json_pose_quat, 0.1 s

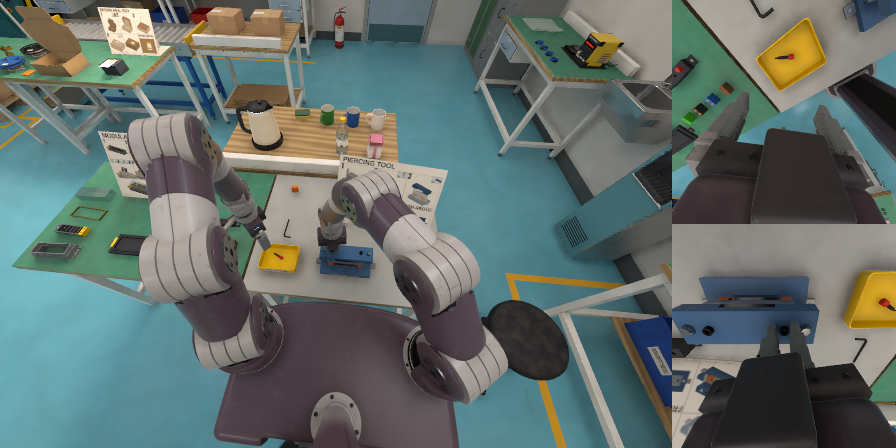R 404 63 126, 0 0 -100, -19 98 0, 19. L 381 310 220, 0 0 -100, -70 -71 0, 94. Base. Camera 12 9 913, 54 5 -84, 10 -99 0
{"right": {"position": [0.404, 0.063, 0.126], "rotation": [0.001, 0.094, -0.996, 0.001], "gripper": 0.019}, "left": {"position": [0.381, 0.310, 0.220], "rotation": [0.000, -0.925, 0.379, -0.001], "gripper": 0.094}, "base": [0.000, 0.000, 0.000]}

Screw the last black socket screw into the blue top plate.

{"right": {"position": [0.404, 0.063, 0.123], "rotation": [-0.001, 0.123, -0.992, 0.002]}, "left": {"rotation": [0.000, -0.926, 0.378, 0.000]}}
